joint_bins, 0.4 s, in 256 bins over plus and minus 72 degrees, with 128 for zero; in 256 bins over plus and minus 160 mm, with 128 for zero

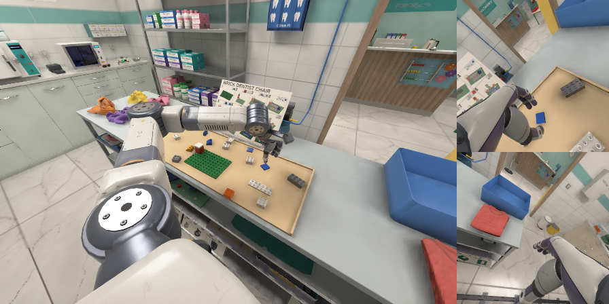R joints -52 79 100 115 95 -100 15, 350 -486 307, 0 0 -100, 100 0 0, 96, tips 15 -12 123, 21 106 124, 4 106 125, -13 107 122, -28 104 102. L joints 88 74 -87 118 62 -68 53, 531 336 107, -1 0 -100, -100 -8 1, 43, tips 15 -18 124, 23 -76 125, 6 -76 125, -10 -40 66, -22 -39 60. Torso joints 655. Base. Head 52 39. Camera 103 67 517, 48 61 -63, 78 -62 0

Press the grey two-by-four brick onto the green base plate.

128 128 128 128 128 128 128 255 128 128 128 128 128 128 128 128 128 128 128 128 128 128 128 124 103 129 119 120 124 137 114 128 128 128 128 128 128 128 128 128 128 128 128 128 128 128 128 128 128 128 128 128
